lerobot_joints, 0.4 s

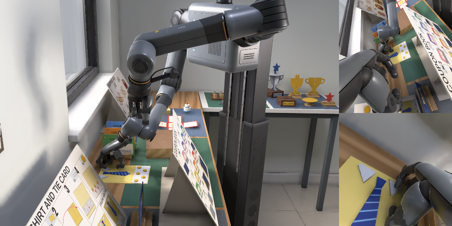R joints 2 14 -40 78 -23 -71 97, 470 -177 4, -4 5 -100, 67 -74 -6, 22, tips 17 20 108, 26 73 108, 6 44 75, -13 40 67. L joints 85 69 -90 99 124 -67 -76, 540 205 334, 8 19 -98, 37 91 21, 10, tips 17 -28 107, 26 -65 109, 6 -44 74, -13 -40 67. Torso joints 830. Base. Camera 1070 1074 717, -55 -77 -32, -82 58 1
{"right_j1.pos": 1.8, "right_j2.pos": 13.7, "right_j3.pos": -40.2, "right_j4.pos": 78.1, "right_j5.pos": -23.3, "right_j6.pos": -71.2, "right_j7.pos": 96.7, "right_grip.pos": 23, "right_thumb_x.pos": 17.4, "right_thumb_y.pos": 19.7, "right_thumb_z.pos": 107.5, "right_index_x.pos": 26.3, "right_index_y.pos": 72.7, "right_index_z.pos": 108.3, "right_middle_x.pos": 5.6, "right_middle_y.pos": 44.2, "right_middle_z.pos": 75.1, "right_ring_x.pos": -13.1, "right_ring_y.pos": 40.1, "right_ring_z.pos": 66.6, "left_j1.pos": 84.9, "left_j2.pos": 69.4, "left_j3.pos": -89.5, "left_j4.pos": 98.9, "left_j5.pos": 123.7, "left_j6.pos": -66.6, "left_j7.pos": -75.6, "left_grip.pos": 11, "left_thumb_x.pos": 16.9, "left_thumb_y.pos": -27.8, "left_thumb_z.pos": 107.2, "left_index_x.pos": 25.6, "left_index_y.pos": -65.3, "left_index_z.pos": 109.1, "left_middle_x.pos": 5.6, "left_middle_y.pos": -43.7, "left_middle_z.pos": 74.4, "left_ring_x.pos": -13.1, "left_ring_y.pos": -40.2, "left_ring_z.pos": 66.9, "t1.pos": 830.4, "forward.pos": 0.0, "left.pos": 0.0, "turn_left.pos": 0.0}

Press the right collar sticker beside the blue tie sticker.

{"right_j1.pos": 0.7, "right_j2.pos": 14.3, "right_j3.pos": -39.5, "right_j4.pos": 83.0, "right_j5.pos": -22.4, "right_j6.pos": -73.9, "right_j7.pos": 93.8, "right_grip.pos": 23, "right_thumb_x.pos": 16.8, "right_thumb_y.pos": 19.4, "right_thumb_z.pos": 107.6, "right_index_x.pos": 26.0, "right_index_y.pos": 73.4, "right_index_z.pos": 109.3, "right_middle_x.pos": 5.6, "right_middle_y.pos": 44.2, "right_middle_z.pos": 75.2, "right_ring_x.pos": -13.2, "right_ring_y.pos": 40.0, "right_ring_z.pos": 67.0, "left_j1.pos": 85.0, "left_j2.pos": 69.5, "left_j3.pos": -89.5, "left_j4.pos": 99.0, "left_j5.pos": 123.7, "left_j6.pos": -66.6, "left_j7.pos": -75.6, "left_grip.pos": 11, "left_thumb_x.pos": 17.7, "left_thumb_y.pos": -27.4, "left_thumb_z.pos": 106.9, "left_index_x.pos": 25.8, "left_index_y.pos": -65.6, "left_index_z.pos": 109.5, "left_middle_x.pos": 5.6, "left_middle_y.pos": -43.8, "left_middle_z.pos": 74.3, "left_ring_x.pos": -13.1, "left_ring_y.pos": -40.2, "left_ring_z.pos": 67.0, "t1.pos": 830.3, "forward.pos": -0.1, "left.pos": -0.1, "turn_left.pos": 0.0}
